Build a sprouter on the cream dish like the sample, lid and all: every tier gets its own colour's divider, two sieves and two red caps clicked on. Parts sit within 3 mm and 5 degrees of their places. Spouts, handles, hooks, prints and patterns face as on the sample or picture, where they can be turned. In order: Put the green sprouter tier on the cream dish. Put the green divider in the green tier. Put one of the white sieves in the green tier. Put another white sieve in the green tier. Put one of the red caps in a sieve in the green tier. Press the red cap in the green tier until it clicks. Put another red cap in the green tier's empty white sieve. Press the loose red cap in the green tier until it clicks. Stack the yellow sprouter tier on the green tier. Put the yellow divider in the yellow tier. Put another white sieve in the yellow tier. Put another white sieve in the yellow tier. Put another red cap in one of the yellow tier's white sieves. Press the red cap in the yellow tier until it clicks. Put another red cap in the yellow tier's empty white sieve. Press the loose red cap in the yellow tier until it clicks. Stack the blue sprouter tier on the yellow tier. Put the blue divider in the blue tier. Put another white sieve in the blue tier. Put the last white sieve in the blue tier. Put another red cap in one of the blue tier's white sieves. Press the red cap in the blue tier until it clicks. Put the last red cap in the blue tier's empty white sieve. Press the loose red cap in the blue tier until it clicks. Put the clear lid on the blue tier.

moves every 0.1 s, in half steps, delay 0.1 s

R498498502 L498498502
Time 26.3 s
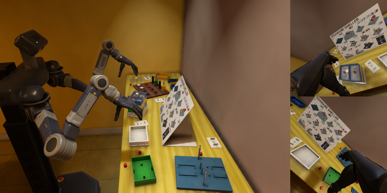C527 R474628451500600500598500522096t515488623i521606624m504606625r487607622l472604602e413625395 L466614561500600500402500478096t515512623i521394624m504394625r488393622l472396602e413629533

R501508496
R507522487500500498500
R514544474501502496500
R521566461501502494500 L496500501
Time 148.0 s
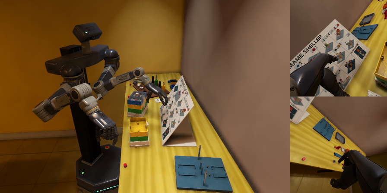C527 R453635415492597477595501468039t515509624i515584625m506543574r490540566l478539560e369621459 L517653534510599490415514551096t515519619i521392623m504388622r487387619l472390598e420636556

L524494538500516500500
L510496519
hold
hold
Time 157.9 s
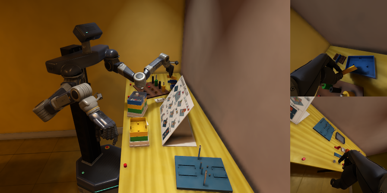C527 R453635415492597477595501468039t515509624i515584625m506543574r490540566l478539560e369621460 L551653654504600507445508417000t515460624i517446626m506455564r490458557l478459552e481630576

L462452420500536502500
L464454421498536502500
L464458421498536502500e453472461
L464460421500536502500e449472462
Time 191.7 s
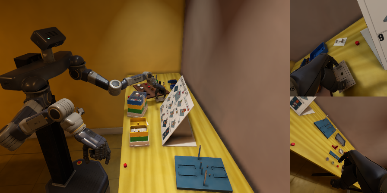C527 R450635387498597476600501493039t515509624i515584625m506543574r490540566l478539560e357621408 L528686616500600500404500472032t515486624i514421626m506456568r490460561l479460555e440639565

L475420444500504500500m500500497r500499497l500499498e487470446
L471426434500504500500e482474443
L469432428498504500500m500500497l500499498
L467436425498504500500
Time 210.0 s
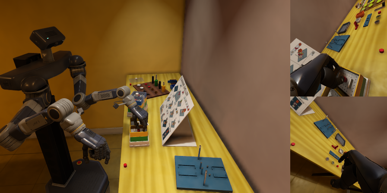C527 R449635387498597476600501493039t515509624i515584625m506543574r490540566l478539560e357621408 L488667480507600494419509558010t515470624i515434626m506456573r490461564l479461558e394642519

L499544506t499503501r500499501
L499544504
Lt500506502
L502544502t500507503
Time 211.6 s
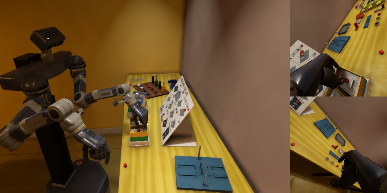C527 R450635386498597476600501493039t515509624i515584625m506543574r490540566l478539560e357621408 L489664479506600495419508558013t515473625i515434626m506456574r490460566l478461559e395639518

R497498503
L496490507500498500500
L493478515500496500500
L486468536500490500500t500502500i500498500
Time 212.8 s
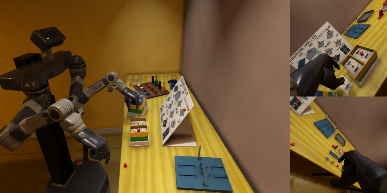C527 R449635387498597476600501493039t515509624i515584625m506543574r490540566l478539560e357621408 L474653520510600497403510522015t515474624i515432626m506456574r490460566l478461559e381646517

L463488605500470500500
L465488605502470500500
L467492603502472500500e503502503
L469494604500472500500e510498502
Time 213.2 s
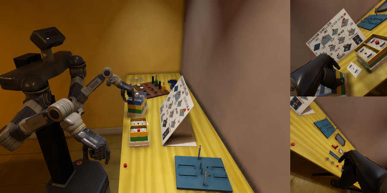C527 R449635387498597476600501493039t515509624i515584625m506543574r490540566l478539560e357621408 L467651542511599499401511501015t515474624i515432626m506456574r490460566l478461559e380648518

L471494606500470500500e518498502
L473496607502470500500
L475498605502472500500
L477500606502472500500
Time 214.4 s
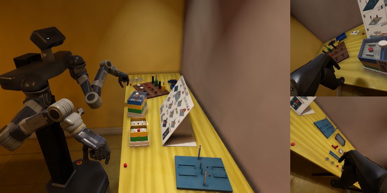C527 R449635387498597476600501493039t515509624i515584625m506543574r490540566l478539560e357621408 L454654611509599506421511439015t515474624i515432626m506456574r490460566l478461559e414645531

L496522605502472498500e558502552
L498524604502472498500
L500524604502472500500
L502526603500472500500
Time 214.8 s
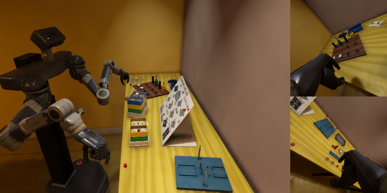C527 R449635387498597476600501493039t515509624i515584625m506543574r490540566l478539560e357621408 L453659634507599509436512424015t515474624i515432626m506456574r490460566l478461559e427645544

L504528603500472498500e540502562
L506530604502472498500e534502561
L507530602502474498500e531504564
L507530602502474498500e527504565
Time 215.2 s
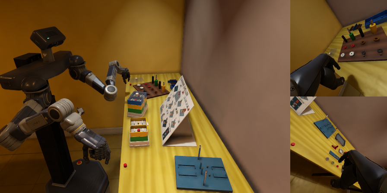C527 R449635387498597476600501493039t515509624i515584625m506543574r490540566l478539560e357621408 L454666657506599511453512412015t515474624i515432626m506456574r490460566l478461559e435646559

L507530602502472498500e522504566
L507530602502472500500e520502570
L509530602502472500500e517500571
L509532602502474498500e513498572
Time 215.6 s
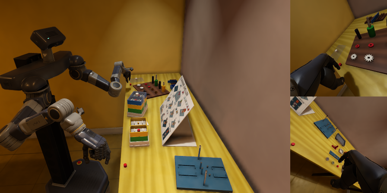C527 R449635387498597476600501493039t515509624i515584625m506543574r490540566l478539560e357621408 L455673679503599512473512405015t515474624i515432626m506456574r490460566l478461559e440645575

L507536600502474498500e508500575
L508538588502476500500e502504568
L507540571502480500500e496508556
L504538546502488498500e492510535
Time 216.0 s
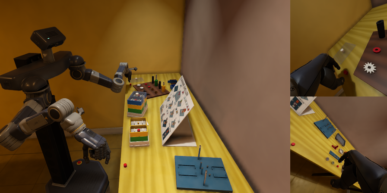C527 R449635387498597476600501493039t515509624i515584625m506543574r490540566l478539560e357621408 L456681699501599513490513401015t515474624i515432626m506456574r490460566l478461559e441645591

L502530519
L501518504502498500500
L500508498
hold
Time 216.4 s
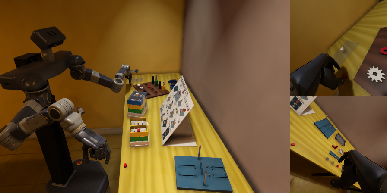C527 R449635387498597476600501493039t515509624i515584625m506543574r490540566l478539560e357621408 L457686701501599514493514401015t515474624i515432626m506456574r490460566l478461559e439647593

hold
hold
hold
hold
hold
L498500500
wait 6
L498510500
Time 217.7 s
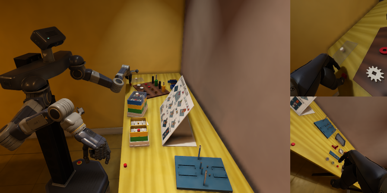C527 R449635387498597476600501493039t515509624i515584625m506543574r490540566l478539560e357621408 L457686701501599514493514401015t515474624i515432626m506456574r490460566l478461559e439647592

L498520498500500498500
L498522498
L498516500t500495500i500505500
L498512500i500506500
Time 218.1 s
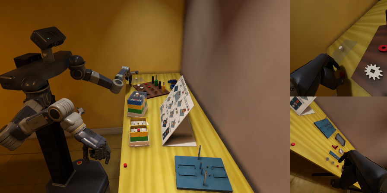C527 R449635387498597476600501493039t515509624i515584625m506543574r490540566l478539560e357621408 L457690701501599514493514401015t515474624i515432626m506456574r490460566l478461559e439649592

L498508500t500495500i500506500
Lt500496500i501506500
Lt500496500i501506500
L498500502t500496500i501506500
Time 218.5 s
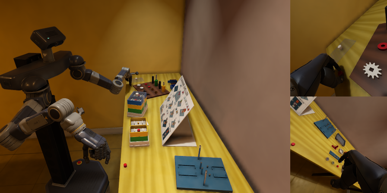C527 R449635387498597476600501493039t515509624i515584625m506543574r490540566l478539560e357621408 L457691700501599514493514401006t515469625i516439626m506456574r490460566l478461559e438650592

Lt500496499i500505498r500500499
Lt501491497i501509496m500500497r500500497l501500498
Lt502487495i502512495
Lm500500497r500500497l501500497
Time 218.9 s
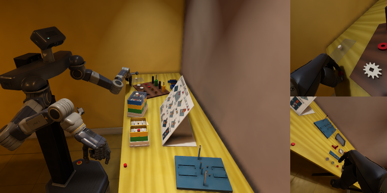C527 R449635387498597476600501493039t515509624i515584625m506543574r490540566l478539560e357621408 L457691701501599514493514401005t515468624i516441625m506456573r491460564l479461558e438650592

Lt502486496i502512496m500500497r500500497
Lm500500497l500500498
Lm500500497r500500497l500500498
L498496500
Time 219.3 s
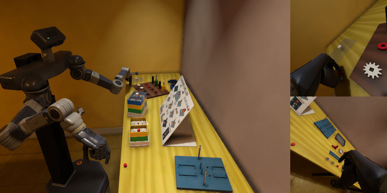C527 R449635387498597476600501493039t515509624i515584625m506543574r490540566l478539560e357621408 L457692701501599514493514401004t515467624i516441625m506456569r491460561l479461555e438650592

L498478498500502500500t502487496m500500497r499500497l500499498
L500456490500504500500
L501438466500512500500m500500497r500499498l500499498e515474470
L505430438498520500500
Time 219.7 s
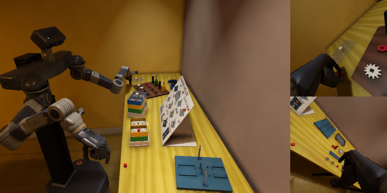C527 R449635387498597476600501493039t515509624i515584625m506543574r490540566l478539560e357621408 L457685699501599514490514402004t515467624i516441625m506456566r490460558l479460553e440647588

L508434418498524500500m500500497r500499498l500499498
L510442408500528500500
L511452404500530500500e494490425
L509458402498532502500m500499499r500498499e489492426
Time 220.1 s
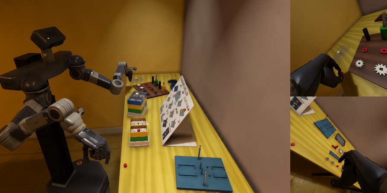C527 R449635387498597476600501493039t515509624i515584625m506543574r490540566l478539560e357621408 L460671680504599514471515405004t515467624i516441625m507456563r490459557l478459551e440644573

L509460400498532502500e485492429
L509460400500532500500e480492430
L511462400498532500500e479490434
L511462400498532502500e477490438
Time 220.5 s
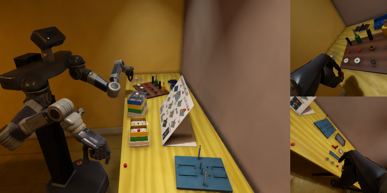C527 R449635387498597476600501493039t515509624i515584625m506543574r490540566l478539560e357621408 L462663658507599513450515415004t515467624i516441625m507455562r490457556l478459551e436643558

L512462398498532502500e472490439
L510466398498532502500e468490438
L510468398500532500500e464492441
L512470398500532500500e461492442
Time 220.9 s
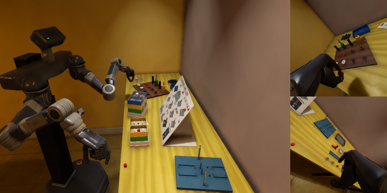C527 R449635387498597476600501493039t515509624i515584625m506543574r490540566l478539560e357621408 L466655635509599510430514430004t515467624i516441625m507455562r490457556l478459551e429641544

L512474398498532502500e460492446
L512476398498532502500e457494452
L512480398500534502500e453496453
L510482398500534500500e450498456
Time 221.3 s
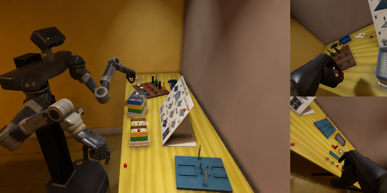C527 R449635387498597476600501493039t515509624i515584625m506543574r490540566l478539560e357621408 L469649612511599508415514449004t515467624i516441625m507455562r490457556l478459551e419640533

L510486396498532500500e449500460
L513490394498532500500e446502464
L513492394498534502500
L510494396500534502500
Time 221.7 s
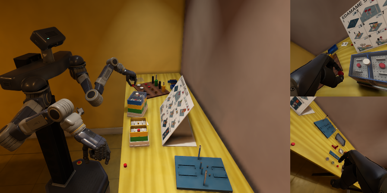C527 R449635386498597476600501493039t515509624i515584625m506543574r490540566l478539560e357621408 L472646588513599505405513472004t515467624i516441625m507455562r490457556l478459551e408640524

L512500396500534500500
L512502396498534500500e453506480
L510504396498534500500e457502482
L510508396500534500500e462504488
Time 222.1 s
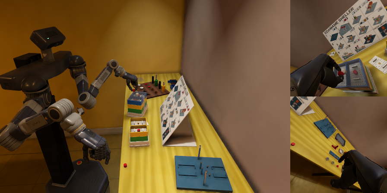C527 R449635387498597476600501493039t515509624i515584625m506543574r490540566l478539560e357621408 L475646564513599501401513497004t515467624i516441625m507455562r490457556l478459551e398642520

L512510396500532500500e467506491
L512512396498532500500e473504494
L512514396498534500500e478504495
L512514396500534500500e484502497
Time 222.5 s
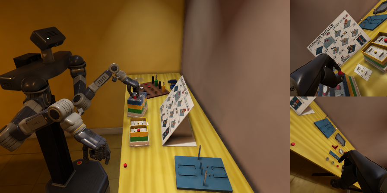C527 R449635386498597476600501493039t515509624i515584625m506543574r490540566l478539560e357621408 L478648543513599499403512519004t515467624i516441625m507455562r490457556l478459551e393643519

L512516396500532500500e490502498
L510518398498532500500e492500498
L511528402498532500500e496502499
L510538408498530500500e500506502
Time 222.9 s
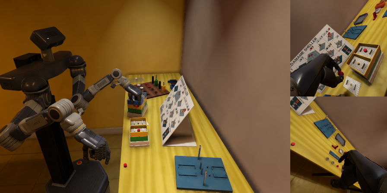C527 R449635387498597476600501493039t515509624i515584625m506543574r490540566l478539560e357621408 L482653516511599496412512546004t515467624i516441625m507455562r490457556l478459551e390643518

L507548430498522500500e499516506
L505554456498514498500e496522509
L502546480498508498500
L498530498
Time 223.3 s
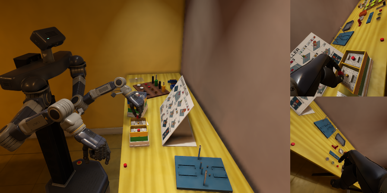C527 R449635386498597476600501493039t515509624i515584625m506543574r490540566l478539560e357621408 L484664502511599494420512559004t515467624i516441625m507455562r490457556l478459551e389647519

L499514504
hold
hold
hold
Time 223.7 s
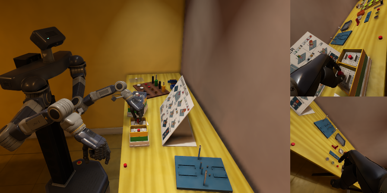C527 R449635386498597476600501493039t515509624i515584625m506543574r490540566l478539560e357621408 L484667502511599493420513559004t515467624i516441625m507455562r490457556l478459551e388648520

hold
Lt503487496
L497496503
hold
L497498503
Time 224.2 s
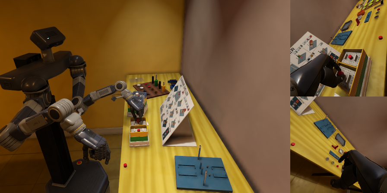C527 R449635387498597476600501493039t515509624i515584625m506543574r490540566l478539560e357621408 L484667502511599493420513559004t516467624i516441625m507455562r490457556l478459551e388648520

hold
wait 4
L499502504498500500500
L499506504
L499510504498500500500
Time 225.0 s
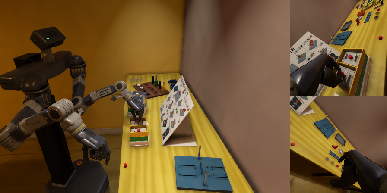C527 R449635387498597476600501493039t515509624i515584625m506543574r490540566l478539560e357621408 L484667502511599493420513559004t516467624i516441625m507455562r490457556l478459551e388649520

L498512502
L498512502
L498510502
L500506502
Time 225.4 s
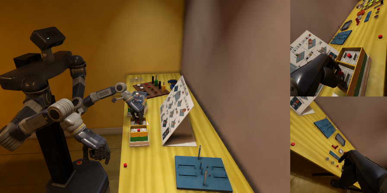C527 R449635387498597476600501493039t515509624i515584625m506543574r490540566l478539560e357621408 L484670502511599492420514559004t516467624i516441625m507455562r490457556l478459551e387650521

hold
hold
hold
hold
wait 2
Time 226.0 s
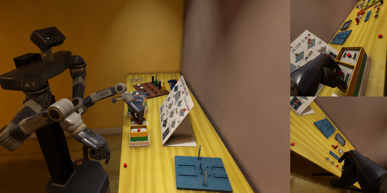C527 R449635387498597476600501493039t515509624i515584625m506543574r490540566l478539560e357621408 L484671502511599492420514559004t516467624i516441625m507455562r490457556l478459551e387651521

L497500503t501493498i501506498
Lt500499500i500501500
Lt500502500i500499500
Lt500503500i500498500
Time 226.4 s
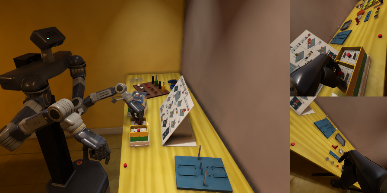C527 R449635387498597476600501493039t515509624i515584625m506543574r490540566l478539560e357621408 L484671502511599492420514559006t516469624i516440626m507455562r490457556l478459551e387651521

L500486502t500504500i499496500
L500472502
L505472495502500502500t500501500i500497500m500500502r500501502l500501501
L512482490503500505500i500498500m500503504r500503503l501503503
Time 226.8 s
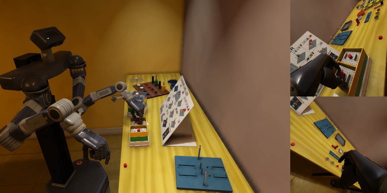C527 R449635387498597476600501493039t515509624i515584625m506543574r490540566l478539560e357621408 L484667501511599493420513559012t516472624i515436626m507455563r490458556l478459551e389648520

L517494489503500507500m500503506r500502506l501502505
L514502491503500505500m500501508r500501504
L507510497r500500503
L500514500m500499504r500500502l500500502
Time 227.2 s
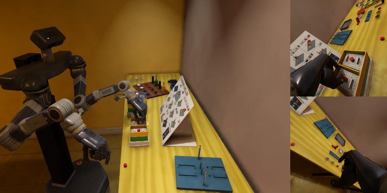C527 R450635387498597476600501493039t515509624i515584625m506543574r490540566l478539560e357621408 L488667499507600495420509559011t516472624i515434626m507457571r491460562l479461556e393646520

L495520503t499501500m500500502e496506501
L495530505500500502500t499501500m500500502r500500502l500500502e493510503
L497540505r500500502e493516505
L499544506t500504502l500500502
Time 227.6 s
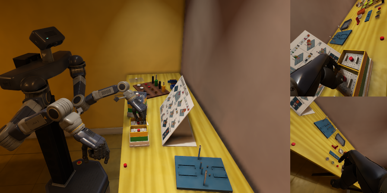C527 R449635387498597476600500493039t515509624i515584625m506543574r490540566l478539560e357621408 L487668500507600494420509559007t515468622i515434626m507457573r491460564l479461558e392646520

L499544504t500506503r500500502
Lt500508503
Lt499511504
L502540500t499512504
L502532500t499514504
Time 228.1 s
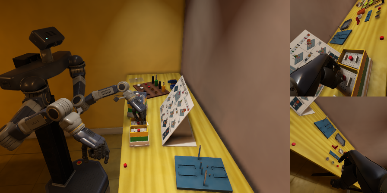C527 R449635387498597476600500493039t515509624i515584625m506543574r490540566l478539560e358621408 L486668500507600494419509559005t516466622i515434626m507457573r491460566l478461559e392646520

L504520499t499515504
L504506499t499515503
L502492500t499514503
L497482503t499512502
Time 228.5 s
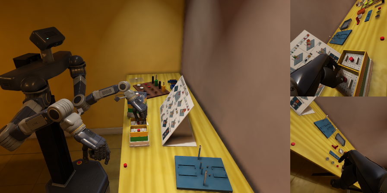C527 R450636386498597476600501493039t515509624i515584625m506543574r490540566l478539560e358621408 L488667499506600495420508559012t515472625i515434626m507457573r491460566l478461559e394645520

L495476505t500508500
L495482503t501495499
Lt501491498
hold
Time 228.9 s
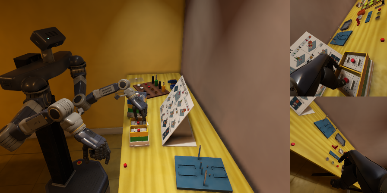C527 R449635387498597476600501493039t515509624i515584625m506543574r490540566l478539560e357621408 L487664499506600495420508559019t515480626i515434626m507457573r491460566l478461559e394644519

Lt500495499
hold
hold
L501480506
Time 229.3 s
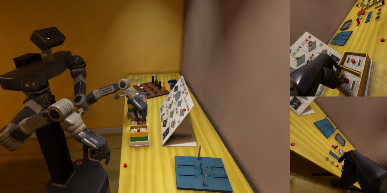C527 R449635387498597476600501493039t515509624i515584625m506543574r490540566l478539560e357621408 L487664499506600495420508559012t515473625i515434626m507457573r491460566l478461559e394644519

L508464512
L523456527e531466499
L532456540
L531466537500500500500
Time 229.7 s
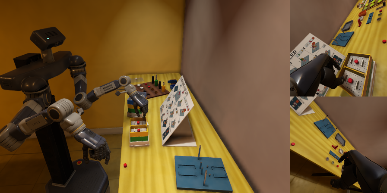C527 R449635386498597476600501493039t515509624i515584625m506543574r490540566l478539560e357621408 L490658502507600495420508559012t515473625i515434626m507457573r491460566l478461559e397640519

L521480527
L509490514
hold
hold
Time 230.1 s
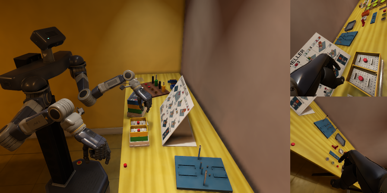C527 R449635387498597476600501493039t515509624i515584625m506543574r490540566l478539560e357621408 L495653508506600495420508559012t515473625i515434626m507457573r491460566l478461559e403636520

hold
L499498504
R499490504e504492501 L499490504e502488500
R499474504e504476501 L499476504e500474500
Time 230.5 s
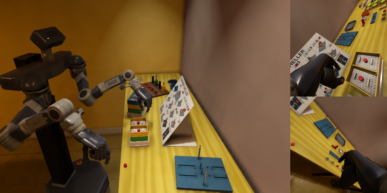C527 R449635387498597476600501493039t515509624i515584625m506543574r490540566l478539560e357621408 L495652508506600495420508559012t515473625i515434626m507457573r491460566l478461559e403635520

R497458503e502462500 L498460502e500460500
R497448503e504454501 L497450503e502454500
R497442503e506448499 L497442503e504450501
R500444502e506450499 L497446503e504450501
